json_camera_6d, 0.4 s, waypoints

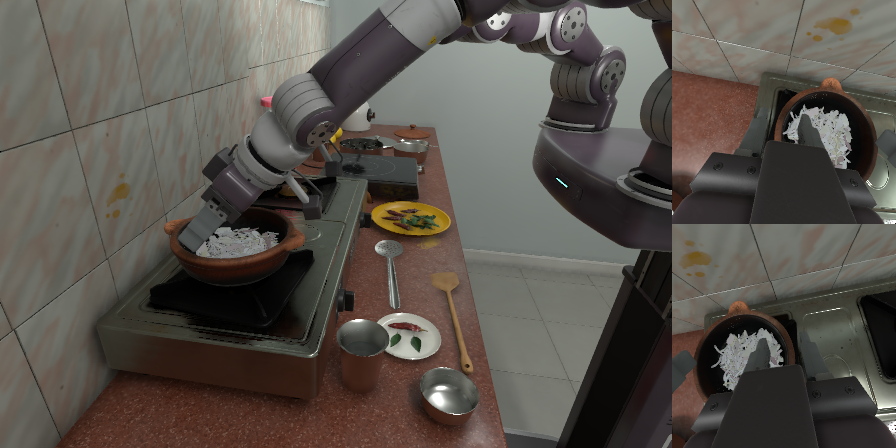R -150 -74 702, -67 60 43, 17 -44 88, 44. L -183 7 548, -68 60 43, 17 -44 88, 44. Base. Camera 511, 2 -90 -44
{"right": {"position": [-0.150, -0.074, 0.702], "rotation": [-0.719, -0.669, -0.190, 0.173, -0.436, 0.883], "gripper": 0.044}, "left": {"position": [-0.183, 0.007, 0.548], "rotation": [-0.717, -0.669, -0.196, 0.173, -0.444, 0.879], "gripper": 0.044}, "base": [0.000, 0.000, 0.000]}

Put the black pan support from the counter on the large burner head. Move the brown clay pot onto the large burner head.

{"right": {"position": [-0.152, -0.024, 0.725], "rotation": [-0.715, -0.673, -0.191, 0.173, -0.435, 0.883], "gripper": 0.044}, "left": {"position": [-0.185, 0.055, 0.574], "rotation": [-0.717, -0.669, -0.196, 0.173, -0.444, 0.879], "gripper": 0.044}, "base": [0.000, 0.000, 0.000]}
